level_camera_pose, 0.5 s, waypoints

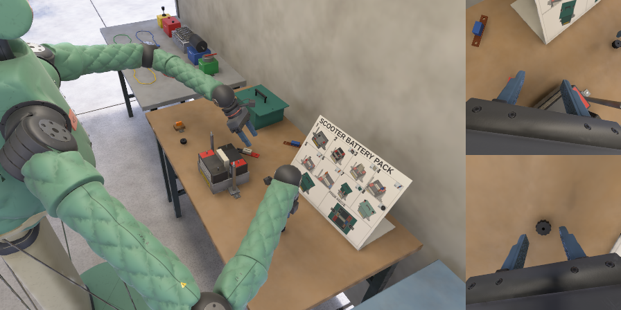R 165 960 750, 0 100 0, 62 0 78, 54. L 68 855 1081, 53 82 -21, -38 0 -92, 62. Base. Camera 1018, -1 66 75, 100 1 0
R541740438500600500562500578054 L517714520553582479462500408062 B500500500

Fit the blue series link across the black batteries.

L538717534555582514523501403062
